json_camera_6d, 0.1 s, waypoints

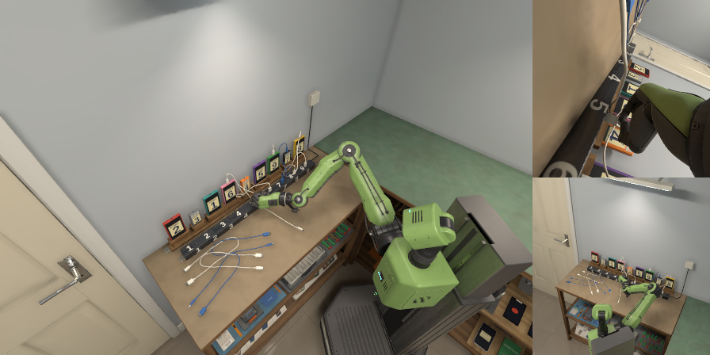R -55 82 1284, -62 -37 69, -77 43 -47, 0, tips 12 40 106, 19 51 108, 7 45 63, -10 43 56. Base. Camera 1041, -3 -70 -72
{"arm": {"position": [-0.055, 0.082, 1.284], "rotation": [0.126, 0.824, 0.552, -0.771, 0.431, -0.469], "gripper": 0.000, "thumb": [0.012, 0.040, 0.106], "index": [0.019, 0.051, 0.108], "middle": [0.007, 0.045, 0.063], "ring": [-0.010, 0.043, 0.056]}, "base": [0.000, 0.000, 0.000]}

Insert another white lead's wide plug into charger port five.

{"arm": {"position": [-0.055, 0.081, 1.284], "rotation": [0.126, 0.824, 0.553, -0.771, 0.432, -0.468], "gripper": 0.000, "thumb": [0.021, 0.060, 0.092], "index": [0.024, 0.032, 0.092], "middle": [0.007, 0.045, 0.063], "ring": [-0.010, 0.043, 0.056]}, "base": [0.000, 0.000, 0.001]}
